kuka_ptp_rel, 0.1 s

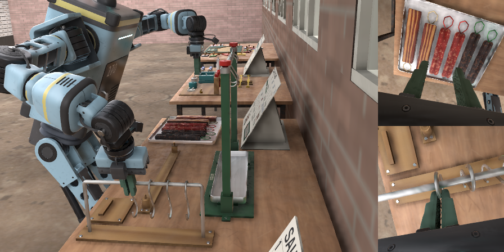R joints 130 97 -126 84 111 -76 -108, 322 -605 142, 0 35 -94, 100 -1 0, 4. L joints 137 77 -112 129 95 -89 50, 368 354 273, 0 1 -100, 0 -100 -1, 40. Torso joints 442. Base. Camera 617 -1490 576, -15 95 -29, 99 15 -4

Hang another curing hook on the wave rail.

R: PTP_REL {A1 0.29, A2 0.53, A3 1.26, A4 0.34, A5 -0.61, A6 -1.43, A7 0.46}
R: GRIP(0.1)
